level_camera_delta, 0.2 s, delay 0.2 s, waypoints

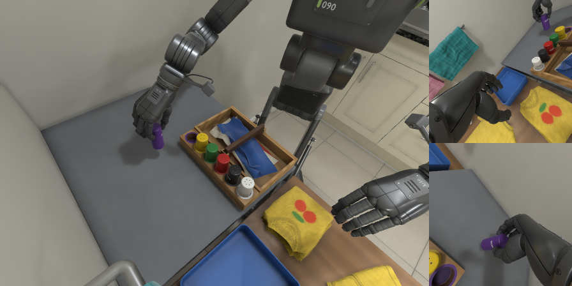R -125 481 417, -11 99 8, -61 -1 -79, 30, tips 15 26 124, 21 69 125, 4 71 126, -12 64 121, -27 66 109. L 316 415 171, -17 99 -5, 94 17 28, 55, tips 15 -12 124, 21 -82 125, 4 -82 125, -13 -83 122, -27 -85 109. Base. Camera 608, 6 78 62, 100 -8 0

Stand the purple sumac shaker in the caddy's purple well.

R550500520500500500485t500507499i500496499m500496499r500501500l500500500 L500500500500498500501t499500500i500500500m500500500r501501500 B500500500
